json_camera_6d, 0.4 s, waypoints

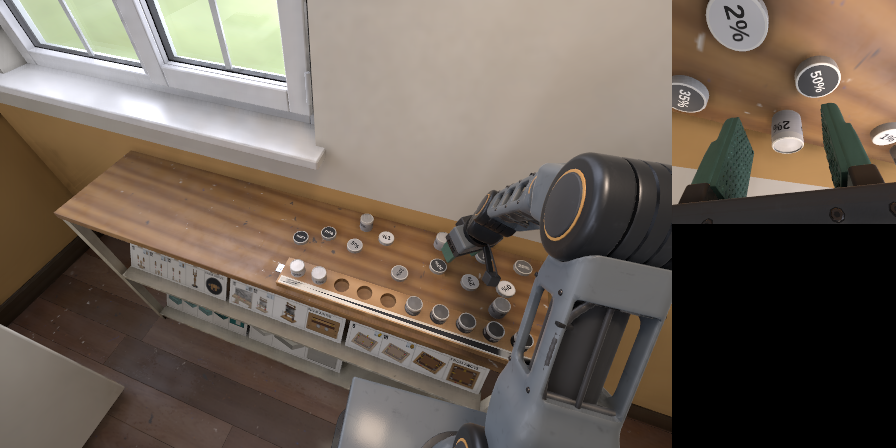R 298 64 779, -6 45 89, -96 22 -18, 54. Base. Camera 718, 0 -64 -77
{"arm": {"position": [0.298, 0.064, 0.779], "rotation": [0.278, 0.867, -0.413, -0.958, 0.222, -0.179], "gripper": 0.054}, "base": [0.000, 0.000, 0.000]}

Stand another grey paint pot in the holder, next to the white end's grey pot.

{"arm": {"position": [0.284, 0.025, 0.820], "rotation": [0.005, 0.902, -0.431, -1.000, 0.007, 0.002], "gripper": 0.054}, "base": [0.000, 0.000, 0.000]}
